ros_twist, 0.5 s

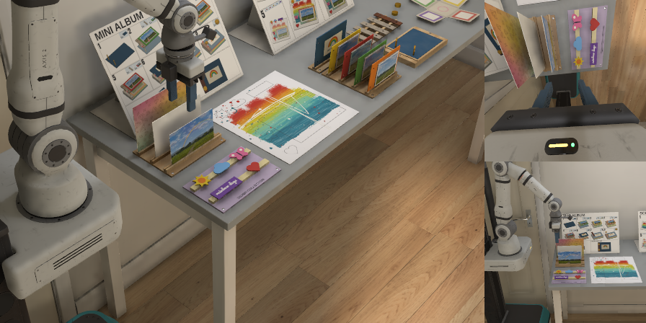R 401 -44 228, -1 -1 -100, 3 -100 1, 50. Base. Camera -566 -1176 1286, 55 53 -64, 70 -71 1

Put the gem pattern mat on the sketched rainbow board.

twist: {linear: {x: 0.089, y: 0.218, z: -0.021}, angular: {x: 0.00, y: 0.00, z: 0.02}}
gripper: {position: 0.035}
cmd_vel: {linear: {x: 0.000, y: 0.000}, angular: {z: 0.000}}
